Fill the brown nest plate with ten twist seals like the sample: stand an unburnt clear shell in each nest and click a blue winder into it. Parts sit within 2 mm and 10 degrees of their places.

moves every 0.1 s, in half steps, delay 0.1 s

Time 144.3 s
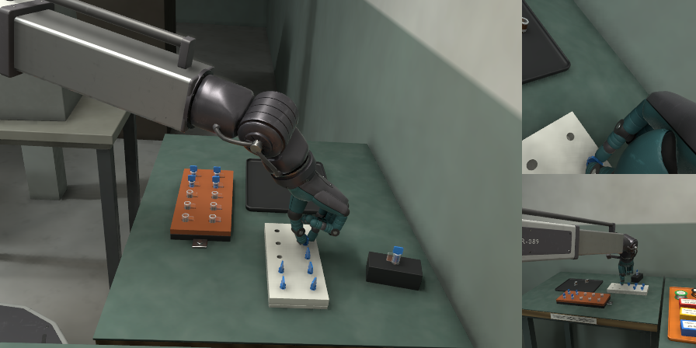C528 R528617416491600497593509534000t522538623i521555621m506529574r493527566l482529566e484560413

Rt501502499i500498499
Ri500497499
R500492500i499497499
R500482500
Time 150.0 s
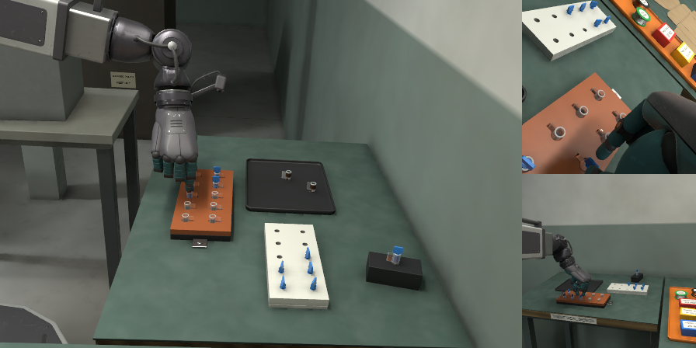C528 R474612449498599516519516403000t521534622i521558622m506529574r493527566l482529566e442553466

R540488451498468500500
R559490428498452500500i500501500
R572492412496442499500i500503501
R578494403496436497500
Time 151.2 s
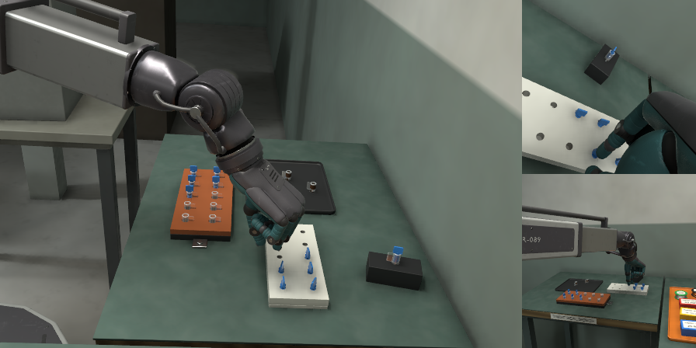C528 R512611400489599502596511476000t521534622i521559622m506529574r493527566l482529566e467554411

R513510486
hold
R500500500500500498500
hold
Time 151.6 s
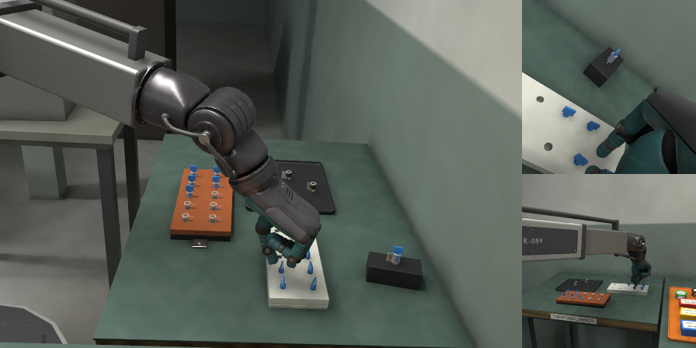C528 R516613395490599501599510486000t521534622i521561622m506529574r493527566l482529566e470556405

hold
R504510509
R505520517
R503522515
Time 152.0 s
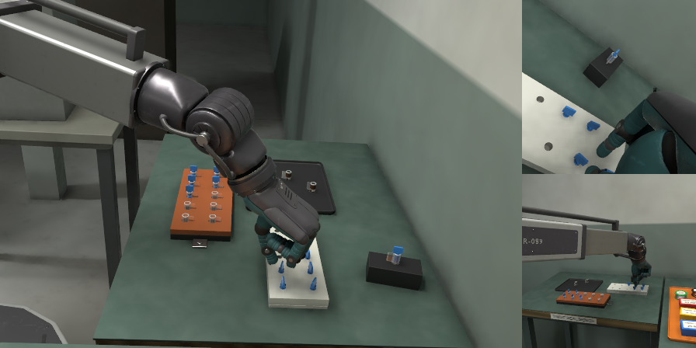C528 R516614396491600501599509487000t521534622i521561623m506529574r493527566l482529566e470557405

R503516507
R502508502
hold
hold
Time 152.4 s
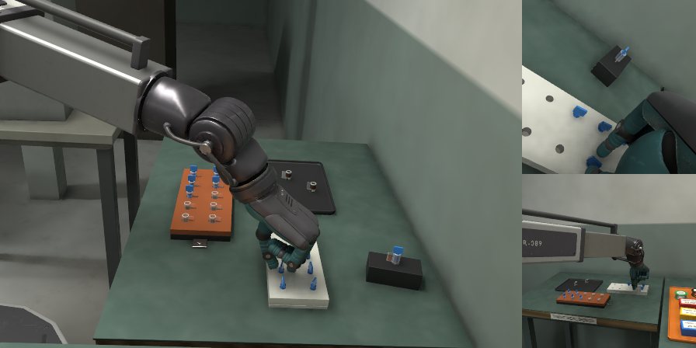C528 R516617398491600501599509486000t521534622i521561623m506529574r493527566l482529566e470559407

hold
Rt500501501i500497500
hold
Rt500502500
Rt500503500i500497500
Rt500504499
hold
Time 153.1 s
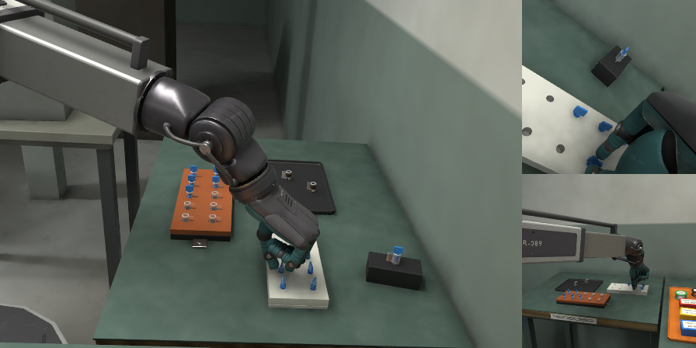C528 R516617398491600501599509486000t521536623i521558622m506529574r493527566l482529566e470559407

Ri500499500
hold
hold
R502492500
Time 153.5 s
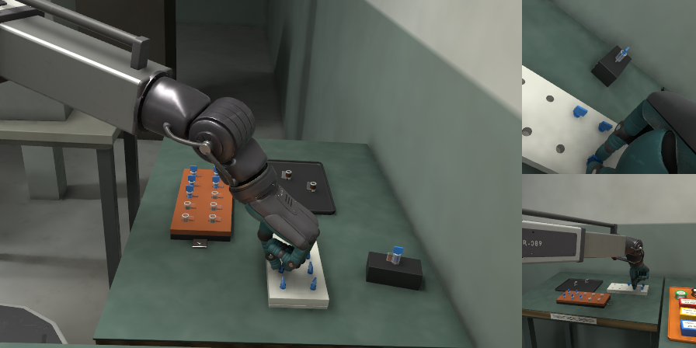C528 R516617398491600501599509486000t522539622i521556621m506529574r493527566l482529566e470559407

R502482500
R500472502
R499466504500502500500
R496456511500508500500
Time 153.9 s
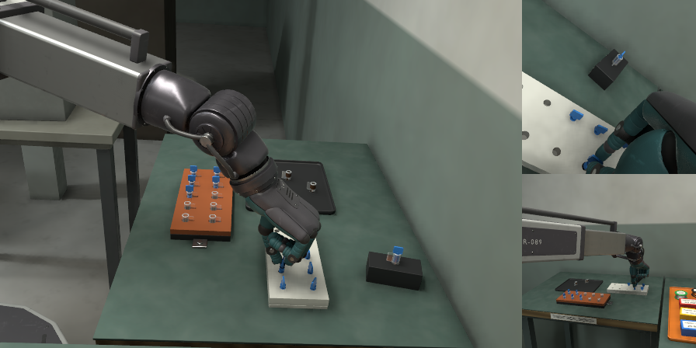C528 R516614398491600501599509486000t522539622i521556621m506529574r493527566l482529566e470556407

R487452524500518500500
R470466547500534500500
R458482569500550500500
R451492586500560502500
